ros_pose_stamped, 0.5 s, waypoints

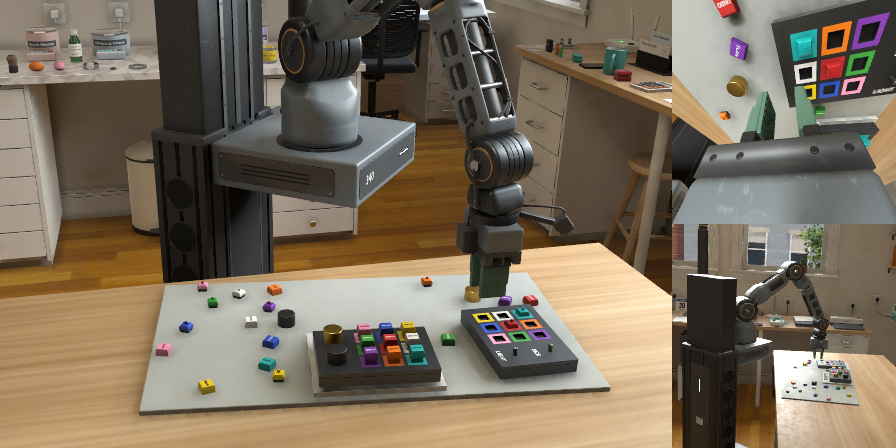R 441 -226 870, 0 0 -100, 58 -82 0, 27. Base. Camera 664 -1268 1392, -38 84 -38, 91 41 1
pose: {position: {x: 0.4410, y: -0.2263, z: 0.8697}, orientation: {x: 0.953, y: 0.303, z: 0.002, w: 0.001}}
gripper: {position: 0.0272}
base: {forward: 0.0000, left: 0.0000, turn_left: 0.000}

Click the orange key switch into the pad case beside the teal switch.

pose: {position: {x: 0.3370, y: -0.1612, z: 0.8569}, orientation: {x: 0.953, y: 0.302, z: 0.001, w: -0.001}}
gripper: {position: 0.0273}
base: {forward: 0.0000, left: 0.0000, turn_left: -0.001}
